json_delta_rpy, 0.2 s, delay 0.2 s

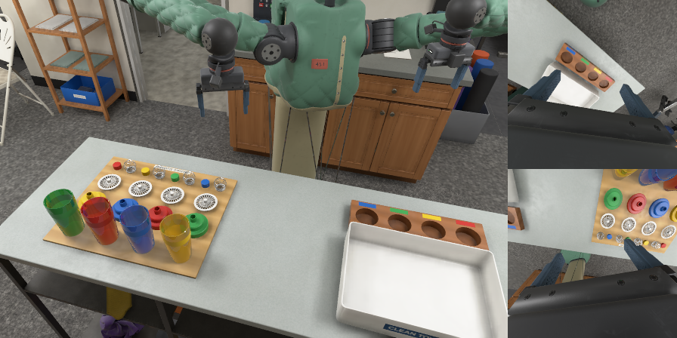R 581 -478 425, 2 0 -100, -4 -100 0, 110. L 628 128 474, 0 0 -100, 0 100 0, 110. Base. Camera 1441 -554 987, -73 14 -67, 18 98 1

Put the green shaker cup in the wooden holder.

{"right": {"position": {"x": 0.5, "y": -16.0, "z": 2.6}, "rotation": {"roll": 0.2, "pitch": -0.4, "yaw": -2.4}}}
